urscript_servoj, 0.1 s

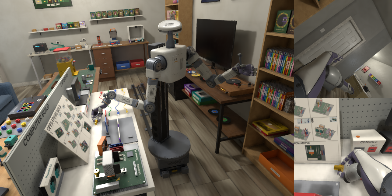R joints -2 7 126 111 21 -73 26, -112 -686 14, 43 -46 -78, -73 -68 0, 11, tips 15 30 124, 15 67 125, 7 44 75, -10 40 67, -21 39 59. L joints 36 17 -17 99 87 -35 44, 621 32 352, -2 -98 17, -98 -1 -19, 96, tips 15 12 123, 21 -106 124, 4 -106 125, -13 -107 122, -28 -104 102. Torso joints 681. Base. Camera 1047 -1182 740, -68 60 -43, 69 72 -8
servoj([-0.0354, 0.1293, 2.1994, 1.9459, 0.3737, -1.2713, 0.4519]) # right
rq_move(227) # right
set_thumb([0.015, 0.030, 0.124]) # right
set_index([0.015, 0.067, 0.125]) # right
set_middle([0.007, 0.044, 0.075]) # right
set_ring([-0.010, 0.040, 0.067]) # right
set_little([-0.021, 0.039, 0.059]) # right
servoj([0.6356, 0.2887, -0.2934, 1.7199, 1.5161, -0.6145, 0.7610]) # left
rq_move(0) # left
set_thumb([0.015, 0.012, 0.123]) # left
set_index([0.021, -0.106, 0.124]) # left
set_middle([0.004, -0.106, 0.125]) # left
set_ring([-0.013, -0.107, 0.122]) # left
set_little([-0.028, -0.104, 0.102]) # left
set_torso([0.681])
set_base([0.000, 0.000, 0.0000])

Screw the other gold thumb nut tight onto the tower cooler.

rq_move(225) # right
set_thumb([0.015, 0.031, 0.124]) # right
set_index([0.015, 0.066, 0.125]) # right
set_middle([0.006, 0.044, 0.075]) # right
set_ring([-0.010, 0.040, 0.066]) # right
